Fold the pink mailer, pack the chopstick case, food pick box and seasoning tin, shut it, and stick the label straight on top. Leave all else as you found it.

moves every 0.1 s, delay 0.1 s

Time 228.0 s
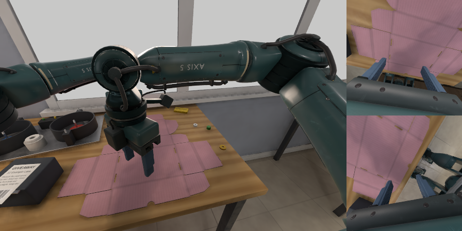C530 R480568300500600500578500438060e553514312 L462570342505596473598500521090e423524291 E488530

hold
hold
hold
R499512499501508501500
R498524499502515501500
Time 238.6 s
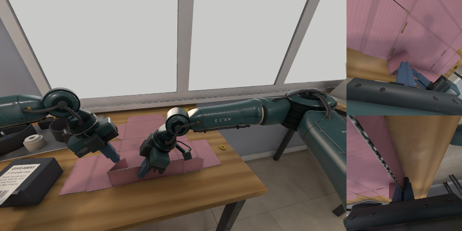C530 R474595314446584489521500402002e577540316 L454583320534594507584467544000e381531266 E488530

L465493532505506492540
R500503501 L462499538506507490540
R500502501499501500500 L462500538507508490500
R501497501499501503500 L462500538507508490500
R502491501498500507500 L464503539507507490500
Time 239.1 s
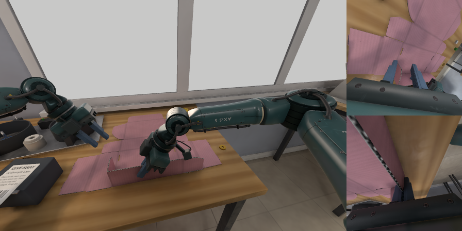C530 R474595314446583489520500402002e577540316 L436579338549586511581450530040e378536263 E488530

R503488501497500509500 L471512539507507490500
R504489501497500509500 L479524535507507491500
R502494501 L490535522505505494500e511521514
R501498500499500504500 L500538509e505515506
L509526503
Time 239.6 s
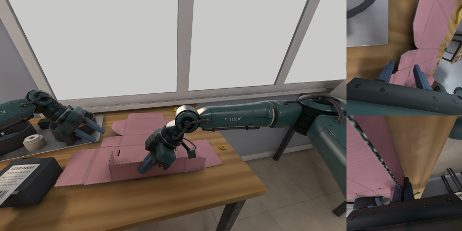C530 R475591314438577487520500402002e583542314 L425591354563576513575435515048e384547271 E488530

L516510503
L519501504
L518500504
L511500503
hold
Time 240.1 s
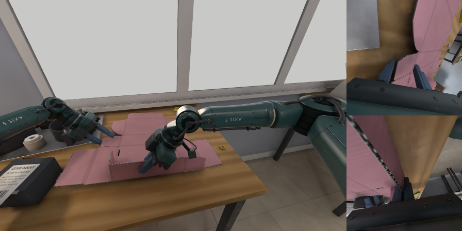C530 R475591314437577487521501402002e584542314 L433595355563577513575436515048e386549274 E488530

hold
L500500500
R499501500 L501500500500500500460
R498503500499500499500 L503499500500500500460
R497506500500501497500 L505498501500500500460
R497507499501500496500 L505498501500500500462
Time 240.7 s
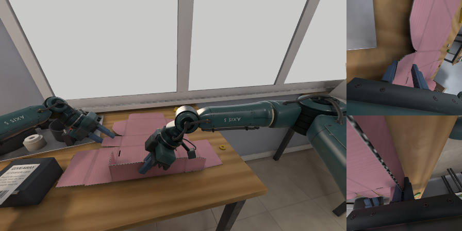C530 R475592314439578488520500402002e583542314 L433595356563577513575436515034e386549274 E488530

R497508499501499495500e489492503
R497508499501499494500e486494504
R498508499501499495500e489495503
R500506499500500497500e493499502
Re497501501
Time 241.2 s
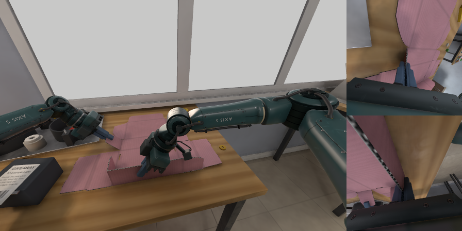C530 R473595314445583490520502402002e577539316 L435594356563576513575435515002e386549274 E488530

R501502499499500497500
hold
hold
L501500502497500509500
L505498504496500517500
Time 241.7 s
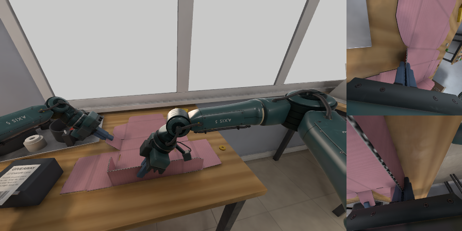C530 R473596314445583490520501402002e577540316 L435594356563577513575436515002e386549274 E488530

L508498506495500521500
R502503499 L508498506496500521500
L508499505496500520500
L507500505496500519500
L506501504496499519500
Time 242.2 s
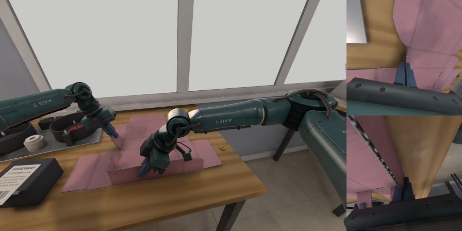C530 R473596315445583491519502402002e577540316 L439592357532595506593468518002e396539282 E488530

L507501504497499519512
L509501504497499518500
L514500504497500516520
L520501505498500510500
L524503505500500504515
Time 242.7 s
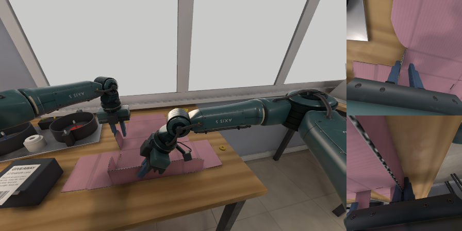C530 R473596314445583491519501402002e577540316 L445592359501600500598499519027e412533290 E488530

L525508506
L524511505
L520514504
L514515503
L509515502
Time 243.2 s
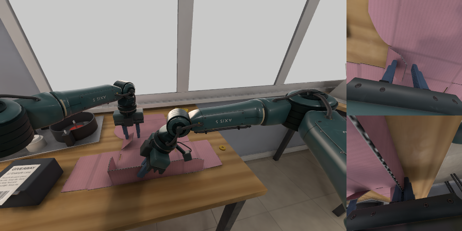C530 R473596314445583490519501402002e577540316 L457597361500600500598500519038e422536294 E488530

L505513501
L499501500
L493487499500500500496
L485480497
L480482496499500499488
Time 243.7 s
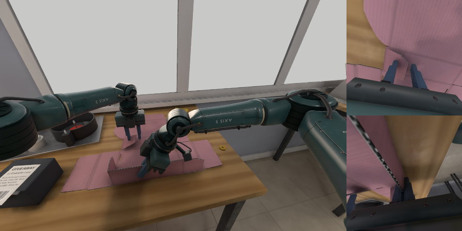C530 R473596314445583490519501402002e577540316 L457597361500600500598500519034e424537294 E488530

L477490497496500499500
L478498499493500499500
L478502500491500498500
L479502500491500498500
L487502499494500499500
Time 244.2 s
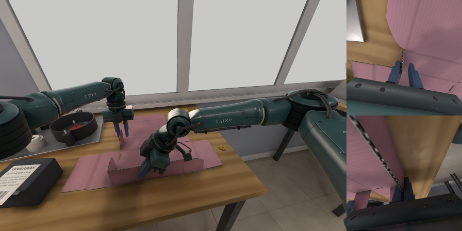C530 R473596314445583490519501402002e577540316 L445594361502599490598500519022e421537294 E488530

L495501499
hold
L499500500500500500478
hold
hold
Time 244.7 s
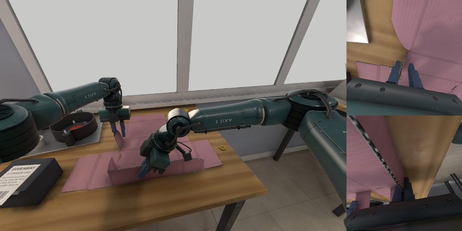C530 R473596314445583490519501402002e577540316 L442594360503599486598500519017e423539295 E488530

hold
hold
hold
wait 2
L500498498506499502500
L501496494512499504500e465478484
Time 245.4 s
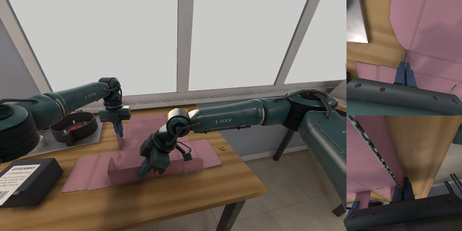C530 R473596314445583490520501402002e577540316 L443594360503599486598499519002e423539295 E488530

L501495490516500504500
L502495488518500503500
L503495487519500503500
L504495486518501503500
R500502501 L504496485518501504500
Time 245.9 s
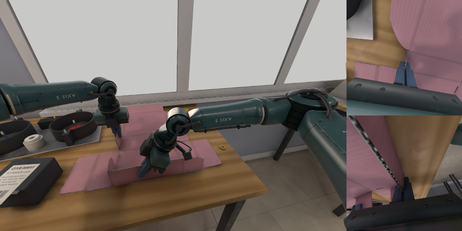C530 R474595314446583489520500402002e577540316 L443590356496599516598501520002e404527284 E488530

L505497483518501504500
L506498481518501503500
L506499480517501503500
L507502480516501503500
L507504480516502503500
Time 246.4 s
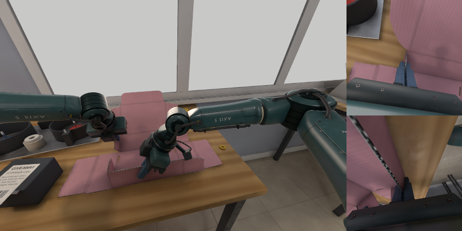C530 R474595313447584487521498402002e577540316 L444588348489585551598501521002e395520274 E488530

L507507480515502503500
L507510481513502503500
L507512483512502502500
L506513486512502502500
L505517489508502501500
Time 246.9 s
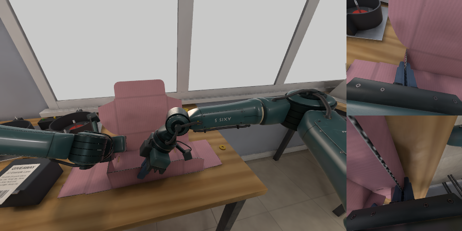C530 R474595313447584487521499402002e577540316 L446589341483562577598501521002e392522273 E488530

L505525492
L504528496497500499500e506512510
L504524498495498499500
L502520500495497499500
hold
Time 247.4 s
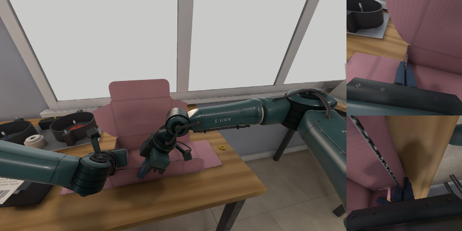C530 R474596314447584489520500402002e576540317 L447593338481553583597500523002e394527278 E488530

hold
hold
R499501502
hold
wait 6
R500501502500500500521
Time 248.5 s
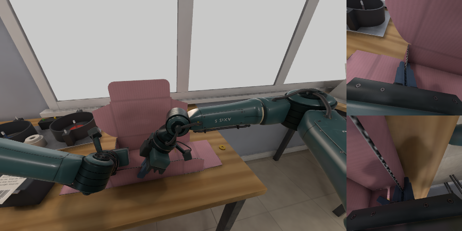C530 R474596314447584489520500402002e577540317 L447593338480554581597500524002e395527278 E488530

hold
hold
R499501501
hold
R505494502
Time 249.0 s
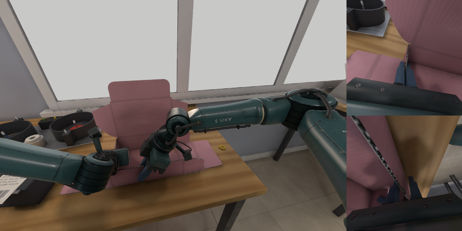C530 R474595314446584490520501402023e577540317 L447593338480554581597500525002e395527278 E488530

R513481504499500500500
R519472505499501500500
R521471505499501500476
R526478504502497499500
R533489501505490497500
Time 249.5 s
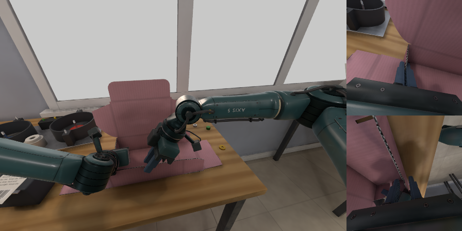C530 R481585315446584490519500402022e584536314 L447593338480554581597500525002e395527278 E488530

R539497500507486495500
R540500500508485495500
R540500500508485495500e527498482
R540500500508485495500
R541499500508486494500
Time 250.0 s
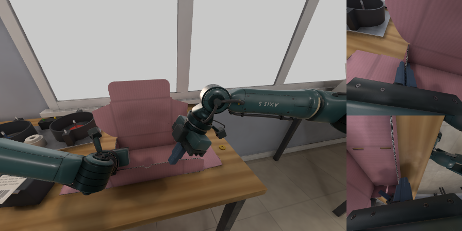C530 R501582314455589490541511409000e599536305 L447593338480554581597500524002e395527278 E488530

R541499500508486495500
R531511500508485496500
R516529502507484497500
R506541503506484498500
R504543503506484498500e500512502
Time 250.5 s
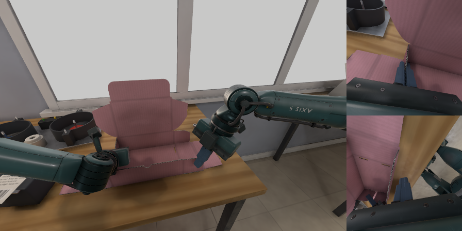C530 R518586313464593493565520427000e609539297 L447593338480554581597500524002e394527278 E488530

R504532507506486499500
R504515515504488500500
R504504521503490500500
R503500522503491500500
R499501521504491501500
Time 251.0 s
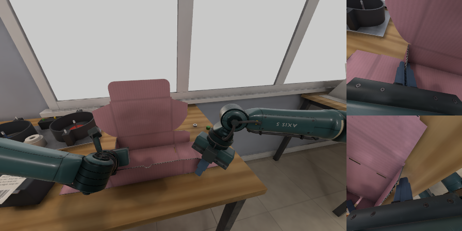C530 R521599318466594493581525447000e609543298 L447593338480555581597500524002e395527278 E488530

R493501521504490501500
R489501521503490501500
R488501521503491500500
R486501518504491500500
R483501513504490501500
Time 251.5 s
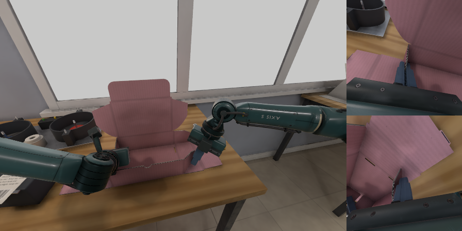C530 R518599328466594493589529464000e604544302 L447593338479555581597500525002e395527278 E488530

R481501509503490501500e485496511
R481501508503490501500
R476501504504490501500
R470501497504489501500
R469501488503491501500
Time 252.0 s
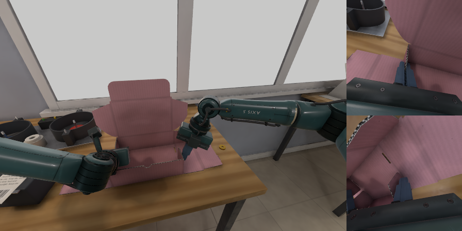C530 R508599333466594493593532483000e595543309 L447593338479555581597500525002e394526278 E488530

R474501481502496500500
R482502479
R490502482
R495502488
R498501496
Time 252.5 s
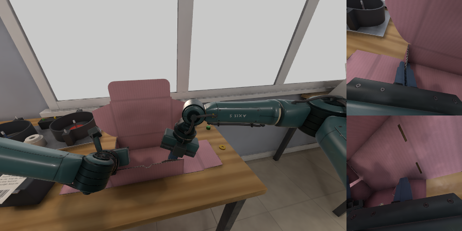C530 R496599324467594494594533492000e587542313 L447593338479555581597500525002e395526278 E488530

hold
hold
R502490507
R506479513
R510473517
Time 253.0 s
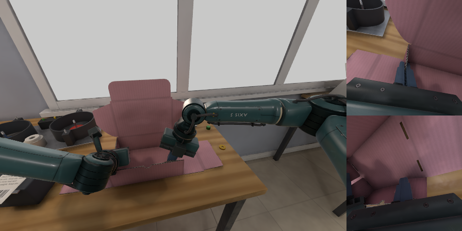C530 R496595324467594494594533492000e587542313 L448593338480555581597500524002e395526278 E488530

R512473516
R514472515e508487494
R516474515501500500500e510488493
R513484519507500501500e510492493
R510495523513501501500
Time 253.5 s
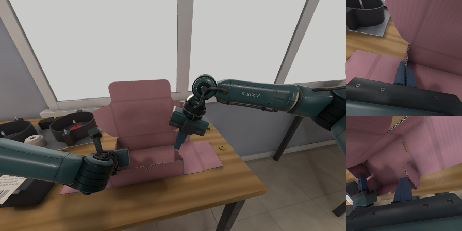C530 R504581331466594496594533493000e591536310 L448594338480555581597500524002e395527278 E488530

R508501525517501500500
R508502526518501500500
R508501527519501501500
R508501526519501501500
R508501526518501501500
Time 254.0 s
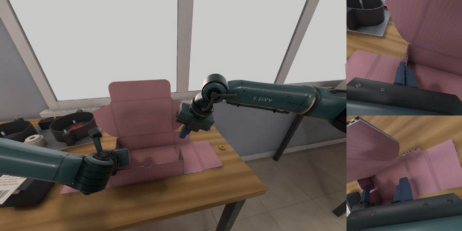C530 R509581344465590527593535502000e597536306 L448593338480555581597500524002e395527278 E488530

R508501526518501501500
R508501526518501501500
R508501525518501501500
R508502526518501501500
R507502525517500500500
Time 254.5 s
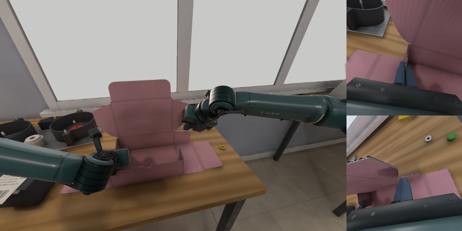C530 R513580357465575555593534512000e602539303 L448593338480555581597500524002e395527278 E488530

R501508521510500500500
R495513517
R492517515
R493517512e491503507 L499516501
R497515500498499500500e497501502
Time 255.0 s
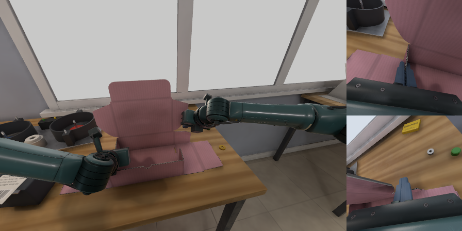C530 R513585366465568564593533516000e601543304 L448593338480555581597500524002e395527278 E488530

R499512486495498499500
R498514477490497496500
R495517475486495493500
R492517475486495493500
R492512477489497494500
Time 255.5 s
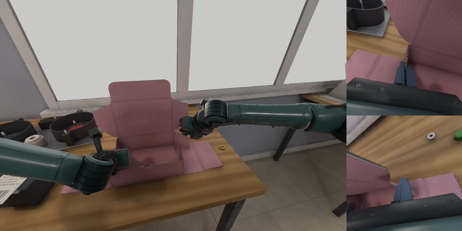C530 R511592357466579552594529517000e600542305 L448593338480555581597500524002e395527278 E488530

R492506477492498494500
R490505478493497494500
R483503483495498492500
R474501489498499490500
R469501498501499488500
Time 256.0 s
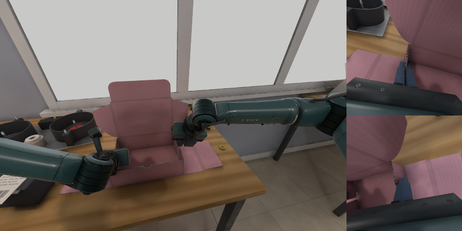C530 R504594346475588541596520518000e593539309 L447593338480555581597500524002e394527278 E488530

R470502505502499489500e452488517
R473502512501500493500
R478502516500500498500
R487502513
R495501506
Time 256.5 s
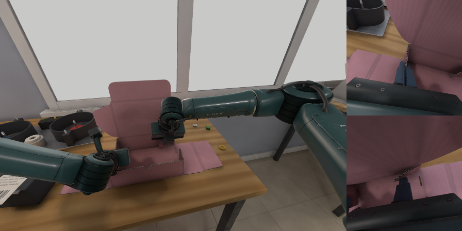C530 R491594350486590542598507518000e572535317 L448594338480555581597500524002e395527278 E488530

hold
hold
hold
hold
R499502503
R499503504
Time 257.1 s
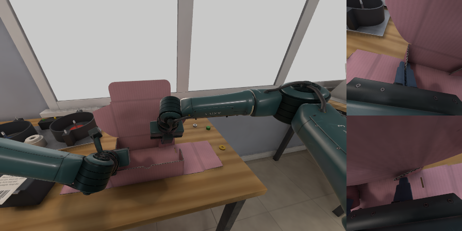C530 R491594351485590542598507519000e571535318 L448594338480555581597500524002e395527278 E488530

hold
hold
hold
R505489494496499503500
R511476488493498507500
R517468487492498508500
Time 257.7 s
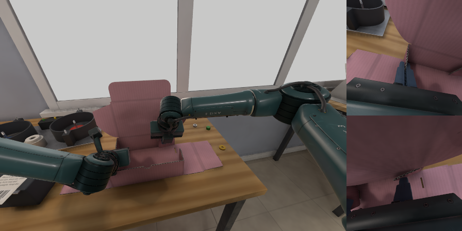C530 R491593350484590540598509519000e573535317 L448594338480555581597500524002e395527278 E488530

R521469489491498508500
R527476492491497508500
R533484496491497508500
R540494501491498508500
R546502505491498508500
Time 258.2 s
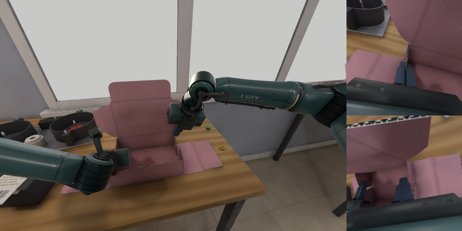C530 R504579344468591526594527521000e592535309 L448594338480555581597500524002e395527278 E488530

R549506507491498508500
R549507507491498508500e534513471 L499515501499500499500
R549507507491498508500e529511472 L497510501500500494500
R549507507491497508500e524510474 L495505500501501488500
R549507506492497508500 L494505500502501485500
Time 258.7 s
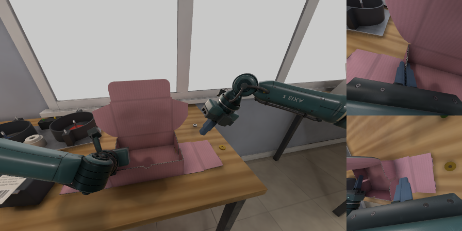C530 R530580346454588510588544518000e612542294 L447593337482555581597497524002e393527277 E488530

R545508505493498507500 L494505500503500485500
R526517503495499504500 L496505500502499491500
R503527500
R489528498 L499505501500499499500
R484522497
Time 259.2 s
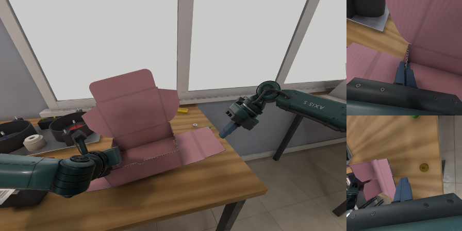C530 R547587347445583500582555516000e618547286 L445593337493555583595478523002e385530270 E488530

R480514497
R477506496 L500505501500499501500
R480496496500500498500 L502505501499499506500
R485489497501500496500 L503505502498499511500
R482488497501500496500 L504505502497500514500
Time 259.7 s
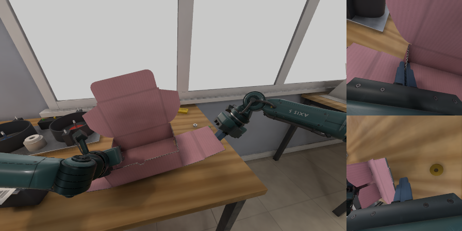C530 R537593345446584500583554516000e616548290 L446593337491556583596481523002e386530271 E488530

R476490495501500497500e488489513 L504505502497500514500
R468484491501500494500e483485518 L503505502498500510500
R463476488502500490500
R464478489503500486500
R469486493504500483500
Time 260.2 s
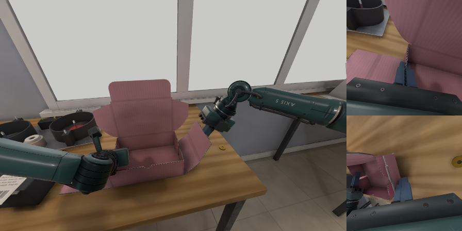C530 R523584342455589502588544517000e608542298 L448593337481556581597500523002e394526277 E488530

R473494495504500481500
R475499495503500482500
R485501497502500488500
hold
R500501501
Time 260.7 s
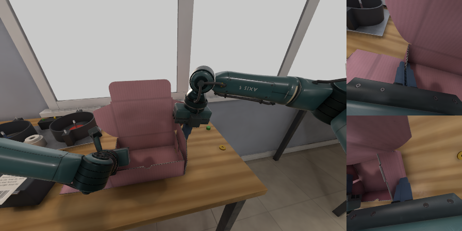C530 R510580339484598507597515519000e589532310 L448593337481556581597500523002e395526277 E488530

hold
R499501500500500500510 L499505501
R497500499501501497509 L499508501
R496500498502501493500 L499511501
R495500497503501490500
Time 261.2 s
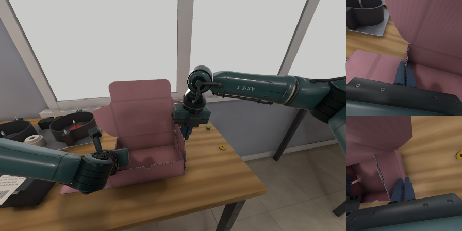C530 R509580339486599508597513518008e587531311 L448594337481556581597500523002e394527277 E488530

R494501496503502491510e481487504
R493503497501501494500
R493505497500500498521
R493507498
R493509498499499501507
